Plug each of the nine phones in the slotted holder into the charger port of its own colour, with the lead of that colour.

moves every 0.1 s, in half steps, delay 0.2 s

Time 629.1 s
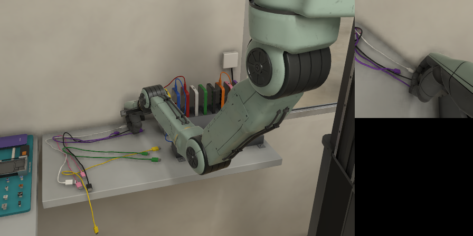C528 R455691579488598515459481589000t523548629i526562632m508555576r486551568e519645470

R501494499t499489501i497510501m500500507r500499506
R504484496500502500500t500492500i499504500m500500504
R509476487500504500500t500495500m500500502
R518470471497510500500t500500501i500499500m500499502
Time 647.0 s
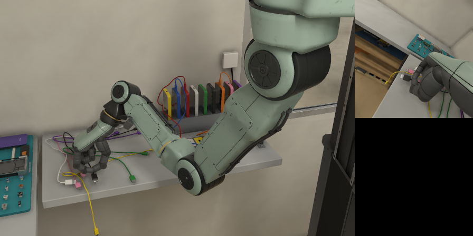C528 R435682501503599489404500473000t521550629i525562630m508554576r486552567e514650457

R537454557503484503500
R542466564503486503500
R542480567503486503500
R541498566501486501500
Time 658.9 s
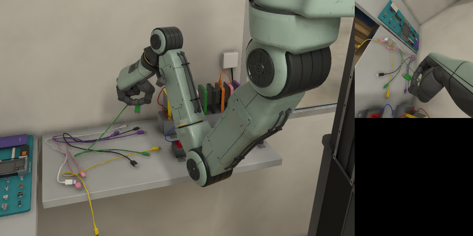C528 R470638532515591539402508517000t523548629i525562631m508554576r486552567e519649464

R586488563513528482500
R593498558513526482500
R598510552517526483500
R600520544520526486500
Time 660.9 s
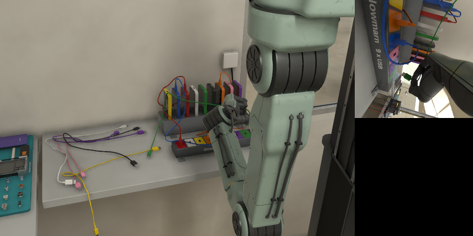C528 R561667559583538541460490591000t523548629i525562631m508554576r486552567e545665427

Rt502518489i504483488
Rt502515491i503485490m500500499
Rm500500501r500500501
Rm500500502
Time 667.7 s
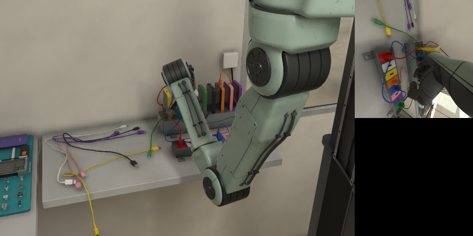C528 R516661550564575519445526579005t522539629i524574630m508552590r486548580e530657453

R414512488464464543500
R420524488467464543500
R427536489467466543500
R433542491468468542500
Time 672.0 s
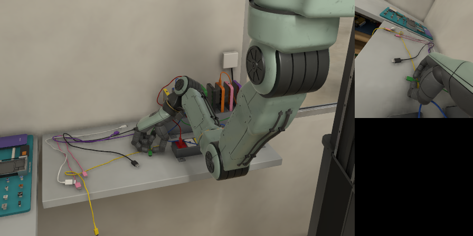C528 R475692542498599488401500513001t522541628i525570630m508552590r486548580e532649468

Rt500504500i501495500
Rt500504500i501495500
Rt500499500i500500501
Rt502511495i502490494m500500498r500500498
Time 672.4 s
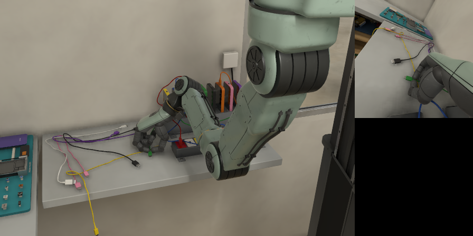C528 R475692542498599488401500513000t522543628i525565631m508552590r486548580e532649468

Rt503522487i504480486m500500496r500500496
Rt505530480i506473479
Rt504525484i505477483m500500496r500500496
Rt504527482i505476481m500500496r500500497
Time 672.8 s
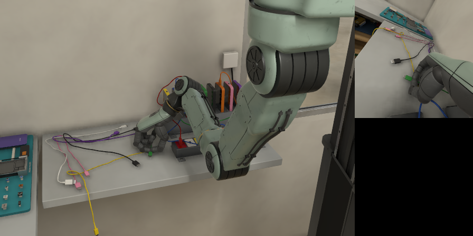C528 R475692542498599488401500513000t523547628i526562629m508552588r486548578e532650468

Ri506475481m500500496r500500497
Rt505527481m500500496r500501497
Rt505528480i506475480m500500496r500501497
Rm500500496r500501497
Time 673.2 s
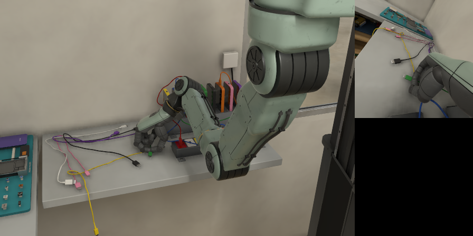C528 R475692541498599488401500513000t523548628i526561629m508552583r486548574e532650468

Ri506474480m500500497r500501497
Rm500501497r500501497
Rr500501498
R500502500i506474479m500502498r500502498
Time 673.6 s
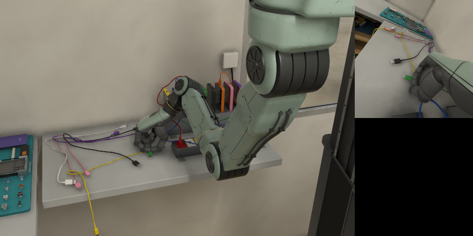C528 R475692541498599488401500513000t523548628i526561629m508552578r486550570e532650468

R500496500
R500486500
R500474500t505527481i506475480
R500468500t504524485i505478484m500500499r500500499
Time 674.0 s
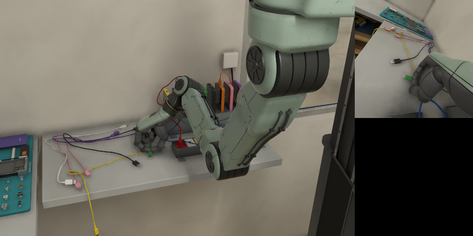C528 R475692541498599488401500513000t523548628i526561629m508554575r486552567e532649469

R500480500t503520488i504481488m500501497r500501498
R500494500t502516491i503485491
Rt502514492i503487491m500500499
Rm500499501r500500501
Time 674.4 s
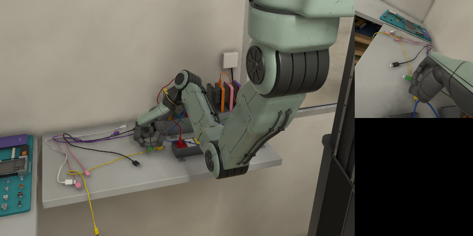C528 R475687541498599488401500513000t523548628i525561630m508555574r486552566e531649469

Ri503486491m500499502
hold
R500496500m500500502r500499501
R500488500503504497500
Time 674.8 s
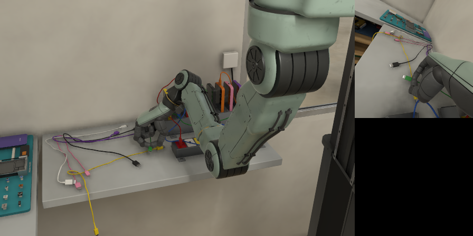C528 R475687541498599488401500513000t523547629i525561630m508554574r486553566e531649469

R503476500507508495500
R507456501511512491500
R509434502518516486500t502517490i503485489
R514414505523522480500t503519488i504482487
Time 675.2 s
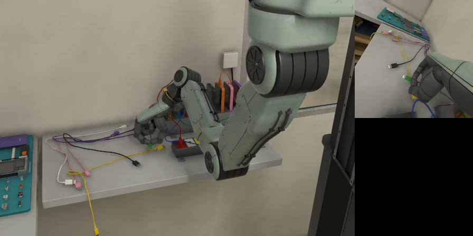C528 R476683542501600491402502518000t523547629i525561631m508554576r486552567e531649468

R520400507526526477500t503522486i504480485
R529396512528528477500t504525483i505478482
R544402517530530476500t505527481i506476480
R556410521530530476500t505529478i506473477
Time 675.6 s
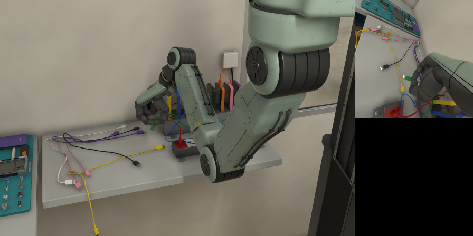C528 R480663544515598508407511536000t523548629i526561630m508554576r486552567e528650467

R567418524530530476500
R578430529528530474500
R588440533528530474500
R593448540530530473500
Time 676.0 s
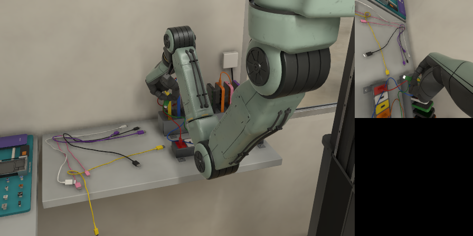C528 R494643550535590524421515560000t523548629i526561630m508554576r486552567e524648468

R592456547530530473500
R586464557531532474500
R575470566531532474500
R554478578531530471500
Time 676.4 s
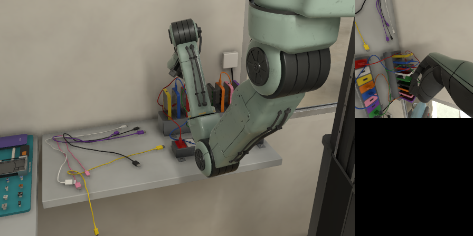C528 R515631559557576532440512579000t523548629i526561630m508554576r486552567e525647469

R533490586531530471500
R512506583530528476500
R496520577527522479500
R490534566523518480500
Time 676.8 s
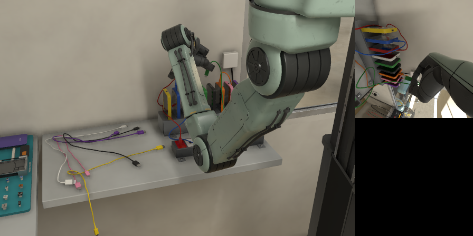C528 R527627576577556530463502593000t523548629i526561630m508554576r486552567e523646472

R488548556519516482500
R491550540515512486500
R494546524509506492500
R498534511
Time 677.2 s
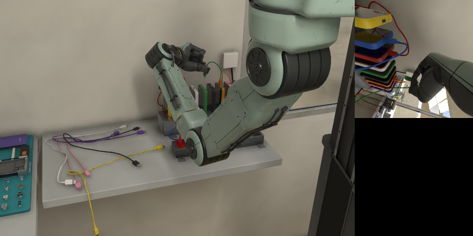C528 R526634589588540524477491597000t523548629i526561630m508554576r486552567e519642475

R500518503
R500508500t504526482i505476481m500500499
Rt504523485i505479484m500501497r500501498
Rt503519489i504482488
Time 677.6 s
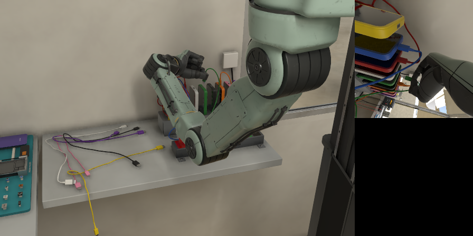C528 R525640591589538524479489597000t523548629i526561630m508554576r486552567e519642475

Rt502515492i503486491
R501500499m500499501
Rt502515491i503486490m500499502r500500501
hold
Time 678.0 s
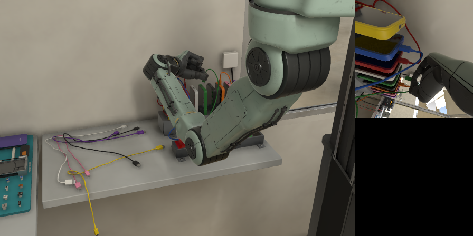C528 R525640592589538524479489597000t522548629i525561631m508555573r486552565e519642475

hold
Rm500500501
Rr500499501
hold
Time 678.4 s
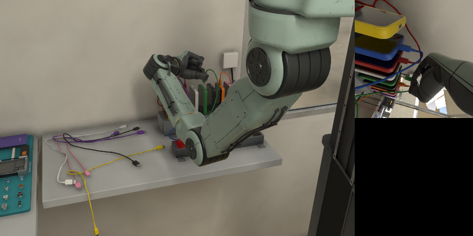C528 R525640592589538524478489597000t523547629i526561631m508554575r486552566e519642474

hold
R497500500501508496500
R496498499502516491500
R493498499503522487500
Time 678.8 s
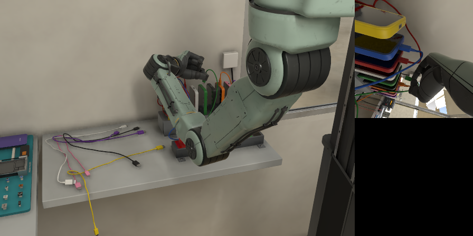C528 R525640591590537523479489597000t523547629i526561631m508554575r486551567e519642474

R492498500503528484500t503519488i504482487
R493496502503528484500t502517490i503484489
R493496502502524486500t503520488i504482487
R494496500501522487500t504522485i505480484
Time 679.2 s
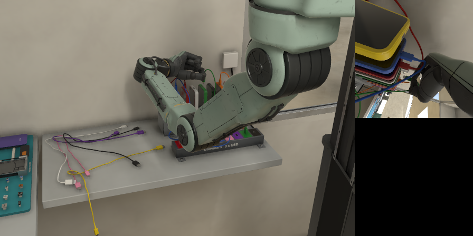C528 R524639591596527507497488599000t523548629i525561631m508554575r486551567e513635480

R496496499502520489500t504525483i505477482
R496498499502516491500t505528480i506475479
Rt505530478i507473476
R500498500500502500500t505528480i506474478
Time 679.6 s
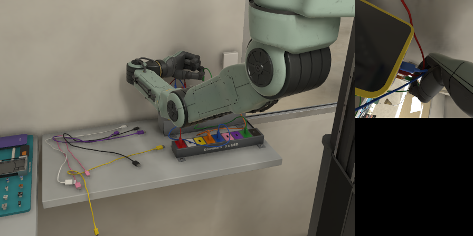C528 R523638590598518491511485598000t523548629i525561631m508554575r486551567e507622489

Rt504525483i505477482m500500499r500501499
Rt503521486i504480485m500501497r500501498
Rt502517489i503484488
Rt502515491i503486490m500500499
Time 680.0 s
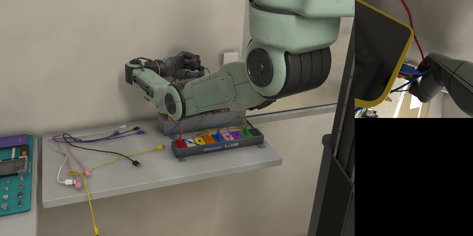C528 R523638590598517489513485598000t523548629i526561631m508554575r486552567e505618491

Rm500499501r500500501
R500500500m500499502
R500502500
R503514500502502504500
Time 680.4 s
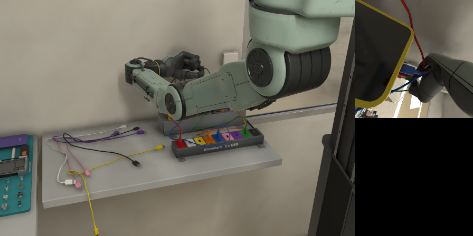C528 R523638590598517489513485598000t522548629i525561631m508554573r486552566e505618491

R504526498503502508500m500500501
R503524500503500505500
R500516500t502517490i503484489r500499501
R499510499t503520488i504482487
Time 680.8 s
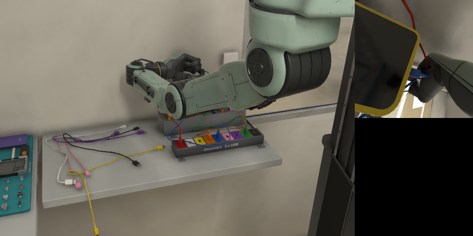C528 R524642590597521489515484598000t522548629i525561631m508554575r486552566e505617492

R499510499t504522485i505479484
R499512499t504525483i505477482
R500512500t505527481i506475479
Rt505530478i507473476
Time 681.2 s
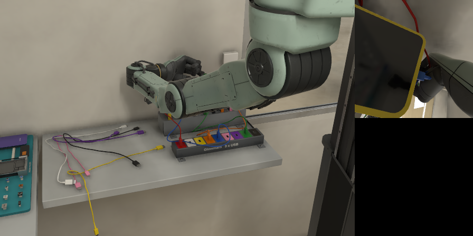C528 R524643590597522489515484598000t523548629i525561631m508554575r486551567e505617492

R500510500
hold
hold
R499514499
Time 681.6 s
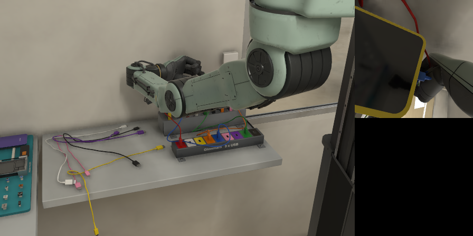C528 R523644590597523489515484598000t522548629i525561631m508554575r486551567e505616492

R497520497
R497522497
R499524499
hold
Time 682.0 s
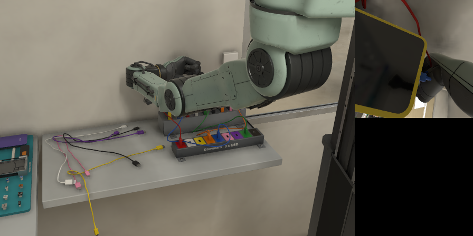C528 R523644590597523489515484598000t522548629i525561631m508554575r486551567e505615493

hold
hold
hold
hold
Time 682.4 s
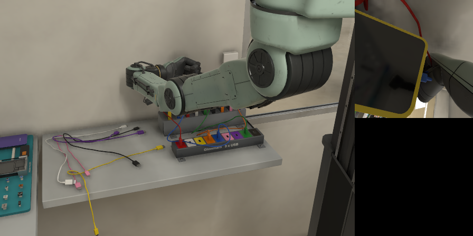C528 R523645590597524489515484598000t522548629i525561631m508554575r486551567e505615493

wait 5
R500520497
hold
hold
R501510499500500497500t505527480i506475479m500500501
R501502499500500500500t502515489i503487489m500500502r500498505
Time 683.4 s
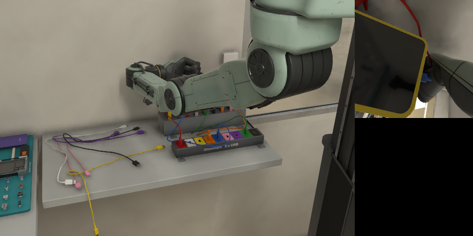C528 R523645590597524490515484598000t522549629i525561631m508554575r486551567e505615493

R501498499t501498498i500505498m500500507r500499506
R500498497t500490500i498513500m500499512r500496509
R499496499t500489501i498514501r500498508
R497492497t499489501m500499508r500499506
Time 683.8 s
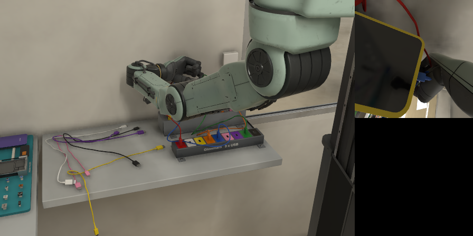C528 R523645590596525490515484598000t522547628i525564629m508554580r486550572e506618491

R488488495t500493500i500503500m500500502
R477484493500500500500i500499500m500500502
R464476489500498506500
R451468483498496511500t500501500
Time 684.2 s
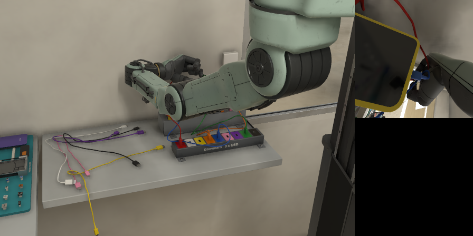C528 R521642590596524490515484598009t522535629i524576630m508553589r486548579e505618491

R436464478496494520500t500503500
R425466476495490530500t500504500
R415470472494486540500
R410478471493484547500
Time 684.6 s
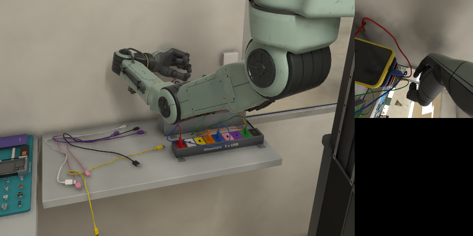C528 R509636586593536493512488598008t522536629i524574630m508553590r486548579e501618488

R413494474490484553500
R422516476489482557500
R435542480489482560500
R445562483489482560500
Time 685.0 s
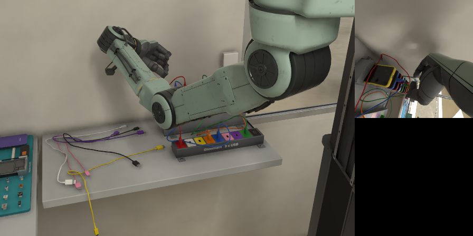C528 R489635580574568501502497600006t522538629i524574630m508553590r486548579e497620484

R460580488489480560500
R470596492489480560500
R478606494491482559500
R486606495492484554500
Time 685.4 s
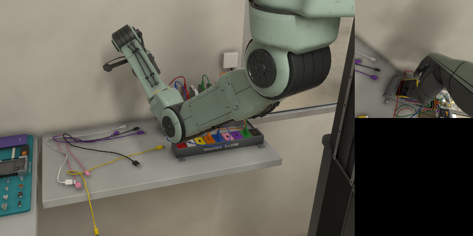C528 R475651577537593503486502599006t522538629i524574630m508553590r486548579e504629481

R490596496491488546500
R491582498492490539500
R494568498496492529500
R499552499497496519500
